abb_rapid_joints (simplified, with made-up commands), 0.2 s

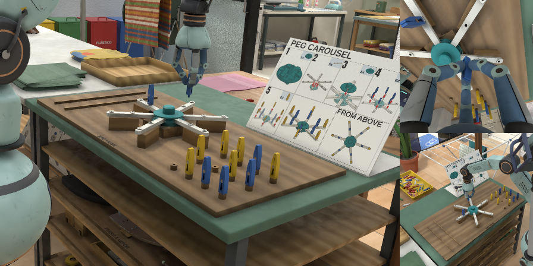R joints -13 34 80 -2 59 72, 552 129 992, 0 0 -100, 53 -85 0, 11, tips 0 -11 145, 12 6 147, -14 7 146. Torso joints 285. Base. Camera -295 -907 1302, 62 71 -32, 77 -63 8
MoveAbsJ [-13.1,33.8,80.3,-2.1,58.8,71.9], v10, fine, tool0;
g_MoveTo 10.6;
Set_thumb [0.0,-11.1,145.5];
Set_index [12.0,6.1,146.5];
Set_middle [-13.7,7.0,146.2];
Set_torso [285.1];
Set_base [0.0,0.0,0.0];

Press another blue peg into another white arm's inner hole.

MoveAbsJ [-16.5,38.9,71.9,-2.2,61.8,80.2], v300, fine, tool0;
g_MoveTo 0.0;
Set_thumb [0.0,-3.8,141.2];
Set_index [-1.9,0.9,139.5];
Set_middle [0.1,1.6,139.2];
